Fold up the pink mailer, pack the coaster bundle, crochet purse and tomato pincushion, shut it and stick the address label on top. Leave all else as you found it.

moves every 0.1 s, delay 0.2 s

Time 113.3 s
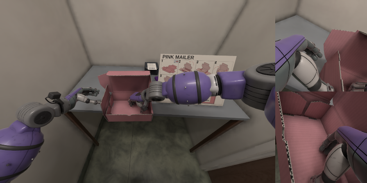C544 R501618332499600501425499566062t514506624i521583625m504583625r487585622e582539290 L453590330578553533543493410073t516497625i521409626m504409626r487408622e404594224 E504544

Rt501506500i500499500 L515508506487495497500t500501499
Rt501508500i500498500m499500500 L514509506487495498500
Rt501509500i500497500 L514509505489494501500
Rt501508500i500498500 L513510505491493505500
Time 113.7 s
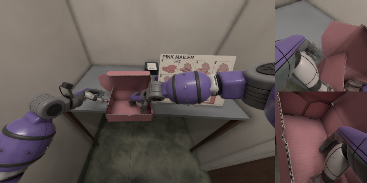C544 R501618332500600501425499566062t514506624i521583625m504583625r487585622e582539290 L459593331578555529549474417074t515498624i521409626m504409626r487408622e408596234 E504544

Rt501507501m500500501 L512511505491493508500
Rt502506501i501499501m500501501 L511511505491493508500
Rt502505501 L509511505492493508500
L506512505493493509500t501499501e506497520
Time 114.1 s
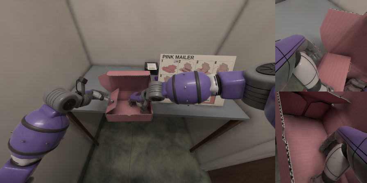C544 R501618332500600500425499566062t514506624i520583625m504583625r487585622e582539290 L464597333571565528559467426075t515498624i521409626m504409626r487408622e412597243 E504544

Rt501507500i500499500 L505514505493493509500e505496519
Rt501509500i500498500m500499500 L504514505493494509500
Ri500497500 L503509504496496506500
Rt501508500i500498500m500500501 Lt499497500
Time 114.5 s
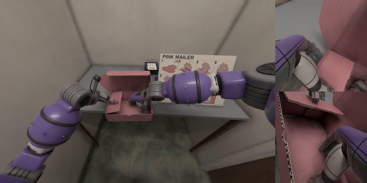C544 R501618332499600501425499566062t514506624i521583625m504583625r487585622e582539290 L466602334559576527570467437076t516500624i521409626m504409626r487408622e416596252 E504544

Rt501507500 L500503502499500501500
Rt501506500i500499500 L500502502t499497500
Rt501505501m500501501
Lt499496500i500501500m500501500r500501500
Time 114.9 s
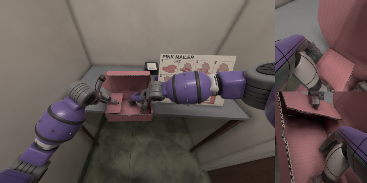C544 R501618332499600501425499566062t514506624i521583625m504583625r487585622e582539290 L466603334556579526573468439075t516499624i521409626m504409626r487408622e418596255 E504544

Rt501504501i500500501 L498504503501499503500t499494500i500504500m500505500r500505500
L496507505501498506500
Rt501505500i500499500 L497508505501497508500t499494500i500504500m500505500r500505500
Rt501507500i500498500 L499507504502495510500t499494500i500504500m500505500r500505500
Rt501508500m499500500 L500507504503494510500t499494500i500504500m500505500r500505500
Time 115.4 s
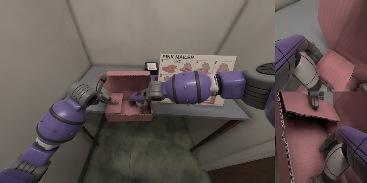C544 R501618332499600501425499566062t514506624i521583625m504583625r487585622e582539290 L465605335552581527575472440070t516497624i521412626m504413626r487412622e418596255 E504544

Rt501507500i500499500 L500507504503493510500t499494500i500504500m500505500r500505500
Rt501506500m500501500 L500507504504493509500t499494500i500504500m500505500r500505500
Rt501505501 L499506504505494508500t499494500i500505500m500505500r500505500
Ri501499501 L499506505505494507500i500505500m500506500r500505500
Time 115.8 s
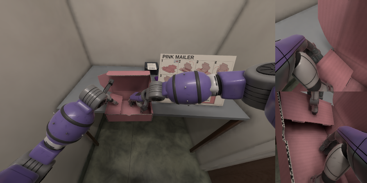C544 R501618332499600501425499566062t514506624i520584625m504583625r487585622e582539290 L464607336537586534583486446062t516494624i521417626m504418626r487418622e421597258 E504544

Rt501504501 L499506505505494507500t499494501i500505500m500506500r500505500
L499507505506493509500t499499501i500505500m500506500r500505500
Rt501505500 L499507505507492510500t499499500i500505500m500506500r500505500
Rt501508500i500498500m500499500 L500506505506493509500t499500500i500506500m500506500r500505500
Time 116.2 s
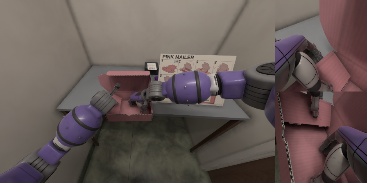C544 R501618332499600500425499566062t514506624i521584625m504583625r487585622e582539290 L464609337524587544588499453053t516492624i521422626m504425626r487424622e424598258 E504544

L500505505505494507500t499500500i500506500m500506500r500506500e506500505
Rt501507500 L500505506505494507500i500506500m500506500r500505500
Rt501506501m500500501 L501505507505494507500i500506500m500506500r500506500
Rt501505501i500499501 L502505506506494507500t499499500i501506500m500506500r500506500e514505501
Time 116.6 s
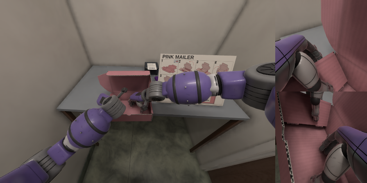C544 R501618332499600500425499566062t514506624i521584625m504584625r487585622e582539290 L463610339508584553592514463049t516495625i521429626m504433626r487430622e427599260 E504544

L501505505506493508500i501506500m500506500r500506500e518508497
L501505505505493507500i500506500m500506500r500506500e522509496
Ri500499500 L501505506505492506500i500500499m500506500r500506500e523509496
Rt501507500 L501505507505491505500m500506499r500506500e524508496
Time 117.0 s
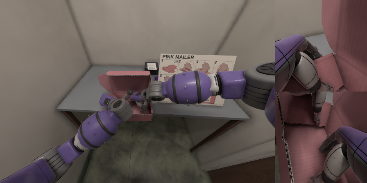C544 R501618332499600501425499566062t514506624i521583625m504583625r487585622e582539290 L463611341494579561593527474043t515496625i521436626m504440626r487438622e433600260 E504544

Ri500498500 L501505506506491505500t500494500i500504499m500502499r500506500e525506496
L501504505504493504500t501476499i499514497m500505497e518504497
Rt501506500i500499500 L501504504502497502500t502461494i499521493m500509495
L500503504501499502500t502457489i499524489m501513493
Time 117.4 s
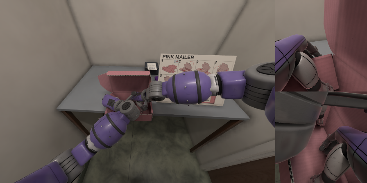C544 R501618332499600501425499566062t514506624i521583625m504583625r487585622e582539290 L463612343480573565593536489040t515496624i521437625m504445626r487445622e443604259 E504544

Rt501505501 L500503504500499503500t501471491i499523488m501513493
Lt501467488i498532487m502520492r500506500
Rt501504501i500500501 Li500530488
L502503503t501475490i498529488m502516494
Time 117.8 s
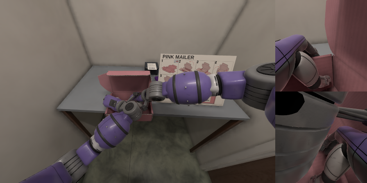C544 R501618332499600501425499566062t514506624i521584625m504583625r487585622e582539290 L463612344474571566591540493015t517476623i519444624m504448624r487447622e446604259 E504544

Lt500476490i497528486
Rt501506500i500499500 Li497528485m502514492
Rt501507500
hold
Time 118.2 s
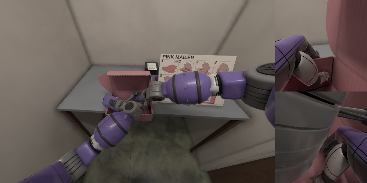C544 R501618332499600501425499566062t514506624i521583625m504583625r487585622e582539290 L462612344473570566591540494003t518469622i521449626m504454625r487453622e446604259 E504544

hold
Rt501506501 L504507503t498477491i497524487m501509494
Rt501505501i500499501 L505509503t497485495i498520490m501507496
L505512504t495491498i498517493m501505498
Ri501500500 L504516504t499492498i499514494m500506497
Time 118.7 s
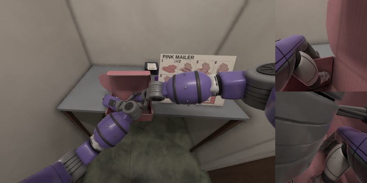C544 R501618332500600501425499566062t514506624i520583625m504583625r487585622e582539290 L462612344474570566591540494003t518469622i521449626m504454625r487453622e446604259 E504544

Rt501506500i501499500 L504518503t499495499i499513495m499506497
Rt501508500i501497500m500499500 L504519503t498497499i497513495m499505497
R503520498 L505515503t497498500i496512496m500504498
Ri500498500 Lt497499500
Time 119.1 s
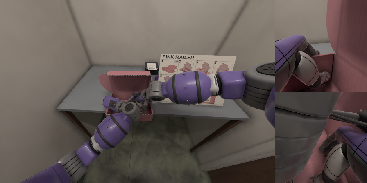C544 R501618332500600501425499566062t514506624i521584625m504583625r487585622e582539290 L462614344474570567592539494004t519470622i523447626m504454625r487453622e446604258 E504544

Rt501507500 Lt497500500i499511496
Rt501506500i501499500m500500501 L505513503m500503498
Rt502505501
Ri501500501 Lt498499500
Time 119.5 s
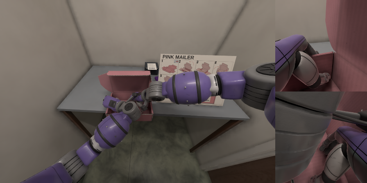C544 R501618332500600501425499566062t513506624i520583625m504583625r487585622e582539290 L462614344474572565592539493006t518472623i521448626m504454625r487453622e446604259 E504544

Rm500501501 L505512503501501501500i500508497m501502499
Rt501504501 L507507503500504496500t500499500i500502499m500501500
Rt501505500 L508501502499508491500t501500500i500499500m500499500r500499500
R504520498t502507500i501499500m500501500 L506497502499511488500t501501499i499499500r500498500
L504492502499513488500t500503500i500499500m500500499r500497500e480500492
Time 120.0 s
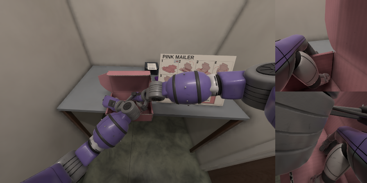C544 R501618332500600501425499566062t514505624i520583625m504582625r487585622e582539290 L462614344480574564593534490008t517472623i521446627m504452626r487453622e446604258 E504544

Rt501507500 L502480499499514488500t500504500i500497500m501501498r500497500e476497494
Rt501506501i500500501 L500471495499515488500t499506501i500495499m500495499r500493500
Rt501505501 L497471493498517492500t498510501i500485498m501487497r500487500
L494475493497518495500t498514501i500479495m500477497r500478500
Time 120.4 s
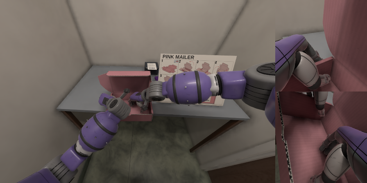C544 R501618332499600501425499566062t514506624i521583625m504583624r487585622e582539289 L463609343506577564595516472016t518475623i521442628m503447627r487450622e438604254 E504544

L492479493497517497500t498517501i500474495m501478499r500476500
Rt501505501 L491481494497517498500t499518501i500482499m501481501r500477500
Rt501507500i501498500 L488486495499517498500t499518500i500486501m500481501r500484500e466488490
Rt501509500m500499500 L486492497501517497500t500517499i500488503m500481501r500481500e463486483
